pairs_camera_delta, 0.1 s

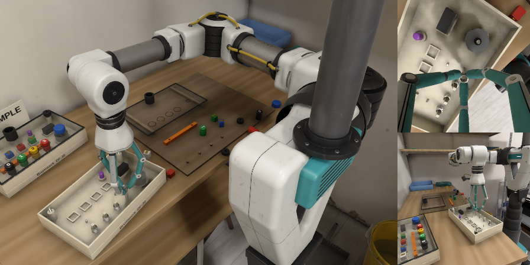R -185 133 840, 0 77 64, 85 34 -40, 11, tips 0 -11 199, 9 6 199, -11 7 199. Base. Camera 711, 0 -77 -64

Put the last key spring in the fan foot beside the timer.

position x=+0 y=+2 z=+3 rotation rx=+0.3 ry=+0.0 rz=+0.0 grip=-11 thumb thumb_x=+0 thumb_y=+4 thumb_z=-1 index index_x=-7 index_y=-3 index_z=-2 middle middle_x=+7 middle_y=-5 middle_z=-2 | base forward=+0 left=+0 turn_left=+0.0
